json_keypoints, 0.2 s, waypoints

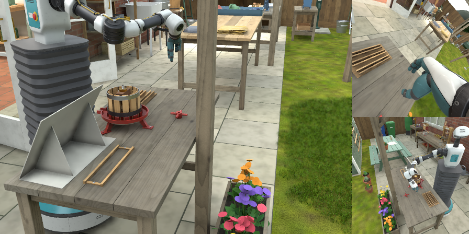R 425 -480 1041, -2 1 -100, 64 77 -1, 58, tips 15 10 124, 24 83 126, 6 83 126, -10 41 66, -22 39 59. Base. Camera -840 -1861 1509, 63 67 -40, 73 -69 -1
{"arm": {"points": [427.3, -481.0, 1161.4, 400.0, -510.1, 1041.6, 450.0, -450.2, 1041.1], "thumb": [14.8, 10.2, 124.4], "index": [23.5, 83.2, 125.7], "middle": [6.5, 83.2, 125.7], "ring": [-10.2, 40.6, 66.2], "little": [-21.7, 39.5, 59.3]}, "base": [0.0, 0.0, 0.000]}

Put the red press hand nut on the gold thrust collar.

{"arm": {"points": [420.8, -479.5, 1164.4, 394.5, -508.7, 1044.5, 444.5, -448.8, 1044.3], "thumb": [14.7, 10.3, 124.4], "ring": [-10.2, 40.8, 65.7], "little": [-21.5, 39.5, 58.9]}, "base": [-0.9, 0.4, 0.000]}
